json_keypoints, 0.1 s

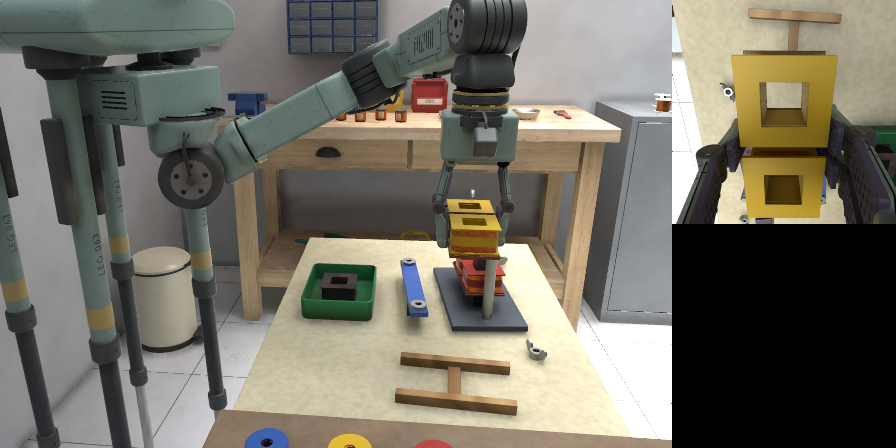R 741 -87 182, 0 0 -100, -95 -32 0, 57. Base. Camera 886 -757 429, -42 84 -33, 90 44 -1
{"arm": {"points": [740.7, -86.2, 301.8, 777.2, -74.4, 181.8, 704.5, -98.7, 181.8]}, "base": [0.0, 0.0, 0.000]}

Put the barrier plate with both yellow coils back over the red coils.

{"arm": {"points": [734.6, -34.2, 317.8, 767.4, -22.2, 197.7, 701.2, -46.4, 197.9]}, "base": [0.0, 0.1, 0.000]}
